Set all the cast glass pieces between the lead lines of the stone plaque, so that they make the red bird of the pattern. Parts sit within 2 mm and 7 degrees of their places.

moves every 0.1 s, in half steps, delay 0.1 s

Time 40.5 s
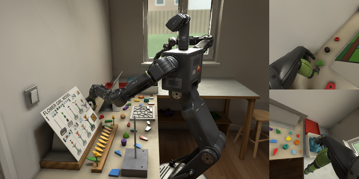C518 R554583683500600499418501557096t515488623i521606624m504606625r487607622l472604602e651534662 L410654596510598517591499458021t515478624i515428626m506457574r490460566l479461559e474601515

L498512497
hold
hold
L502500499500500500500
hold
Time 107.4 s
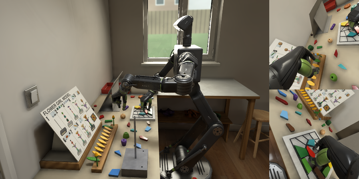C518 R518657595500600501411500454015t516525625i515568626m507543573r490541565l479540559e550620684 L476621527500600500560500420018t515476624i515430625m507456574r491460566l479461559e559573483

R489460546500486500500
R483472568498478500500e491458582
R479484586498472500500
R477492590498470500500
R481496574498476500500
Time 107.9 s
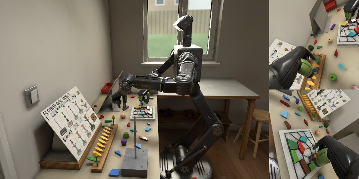C518 R514649609500600500420500441016t516525625i515568626m506543574r490540566l478539560e548612700 L476621527500600500560500420018t515476624i515430625m507456574r491460566l479461559e559573483

R487496550500484500500
R494498524500492500500
hold
hold
hold
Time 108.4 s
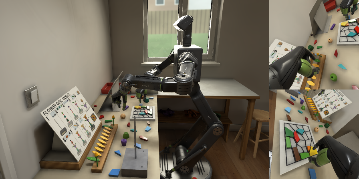C518 R511649620500600500428500430016t516525625i515568626m506543574r490540566l478539560e551605712 L476621527500600500560500420018t515476624i515430625m507456574r491460566l479461559e559573483

hold
Rt499499500i499501500
Rt499492501i499511501
R502498502t499478501i499524501
Rt500469499i500530499
Rt501472497i501525497
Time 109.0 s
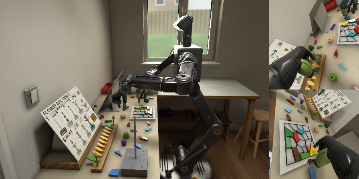C518 R511649620500600500428500431040t515510626i514587627m506543574r490540566l478539560e551605712 L476621527500600500560500420018t515476624i515430625m507456574r491460566l479461559e559573483

hold
Rt500493498
hold
hold
hold
R502494504500498500500t500511501i500495501
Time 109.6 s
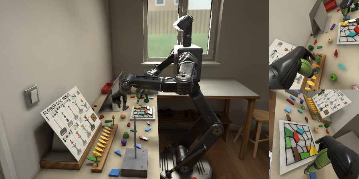C518 R511649620500600500428500431071t515488623i515604624m506543574r490540566l478539560e551605712 L476621527500600500560500420018t515476624i515430625m507456574r491460566l479461559e559573483

R500488510500496500500t500516501i500488501
R492482530500488500500t500515497i500489500
R487480554500476500500t500511492i500493498
R477484584500466500500t501512484i500491488
R471492606500458500500t501510486i501488482
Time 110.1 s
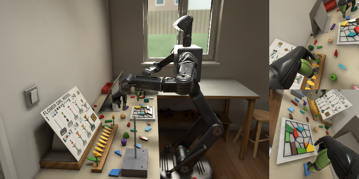C518 R508646628500600500438500422043t516508618i515589624m506543574r490540566l478539560e552599718 L476621527500600500560500420018t515476624i515430625m507456574r491460566l479461559e559573483

R467496616498456500500t500505491i501490485
R465496620498456500500t500504497i500498493
R465496618500456500500t499500500i499501500
R465498618500456500500t500504499i500497499m500500499r500500499l501501498
R465508618500454500500t500501500i500497500m501500500r500500501l501500500
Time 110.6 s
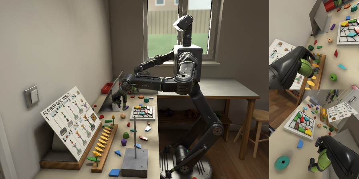C518 R499645660501600500474500403029t516517607i516578608m506543574r490540566l478539560e559583732 L476621527500600500560500420018t515476624i515430625m507456574r491460566l479461559e559573483

R465522618500454500500t500503499i500498499r500500499l500500499
R467538612500454500500t500499500m500500501r500500501l500500501
R469552608500456500500
R477556588502462500500t500499500
R483554562502472502500
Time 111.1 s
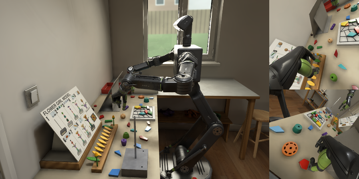C518 R490655689501600498514498401026t516518606i516575607m506543574r490540566l479539560e554585728 L476621527500600500560500420018t515476624i515430625m507456574r491460566l479461559e559573483

R492540532502484502500
R500524512
R502510502
hold
R502500500
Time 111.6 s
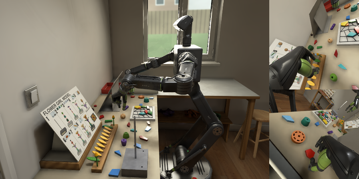C518 R488662695501600499524499403026t516518606i516575607m506543574r490540566l479539560e549589722 L476621527500600500560500420018t515476624i515430625m507456574r491460566l479461559e560572483

hold
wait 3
R502506502
R502516502
R502524500500498500500
R502526500
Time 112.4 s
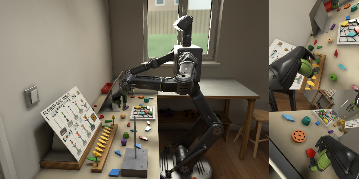C518 R488664695501600499524499403026t516518606i516575607m506543574r490540566l479539560e548590721 L476621527500600500560500420018t515476624i515430625m507456574r491460566l479461559e560572483

R502522502
R500518502
hold
R502502500
hold
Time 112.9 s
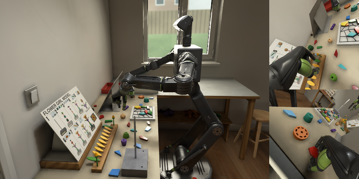C518 R488670695501600499525499403026t516518606i516575607m506543574r490540566l479539560e547593718 L476621527500600500560500420018t515476624i515430625m507456574r491460566l479461559e560572483

Rt501505500i501496501
hold
Ri500495500
Ri500495500
Ri500497500
Rt499498499i500499499r500500499l500500499
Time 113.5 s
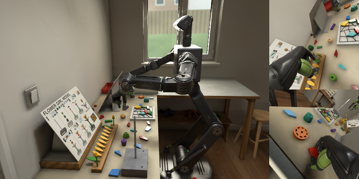C518 R488670695501600499525499403019t517523607i517570608m506543574r490540566l479539560e547593718 L476621527500600500560500420018t515476624i515430625m507456574r491460566l479461559e560572483

Rt500501499i501497498m500500497r500500497l500500498
Rt500504499i501495498l501500497
Rm500500497r500500497
Rt501506499i501494499m500500497r500500497l501501497
Rm500500497r500500497
